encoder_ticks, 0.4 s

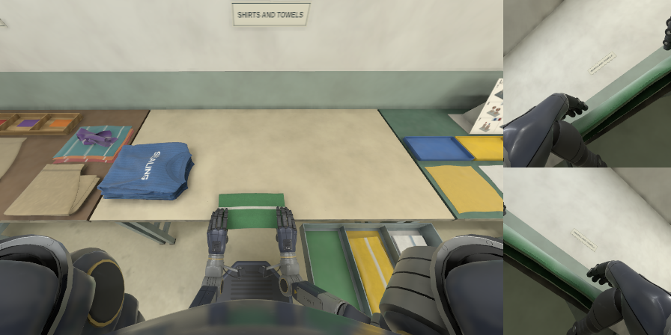R joints -45 -20 -6 55 -132 -78 152, 347 -119 792, 90 4 -44, 44 2 90, 93, tips 15 -7 124, 21 102 125, 4 100 125, -13 102 121, -27 100 105. L joints 23 -26 -18 55 -11 71 -3, 341 114 790, 90 -4 -44, -44 2 -90, 93, tips 15 8 124, 21 -100 126, 4 -100 125, -13 -102 121, -28 -100 105. Torso joints 668. Base. Head 0 54. Camera 103 -1 1519, 58 0 -81, 0 -100 0
1538,1824,1980,2678,542,1161,3780,93,15,-7,124,21,102,125,4,100,125,-13,102,121,-27,100,105,2307,1747,1838,2672,1927,2850,2016,93,15,8,124,21,-100,126,4,-100,125,-13,-102,121,-28,-100,105,668,0,0,2048,2048,2667

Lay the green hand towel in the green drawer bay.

1534,1825,1994,2686,533,1163,3780,94,15,-8,125,21,101,125,4,101,125,-13,101,121,-27,101,105,2310,1752,1831,2682,1930,2842,2015,93,15,8,125,21,-101,126,4,-101,125,-13,-101,122,-28,-101,104,668,0,0,2048,2049,2667
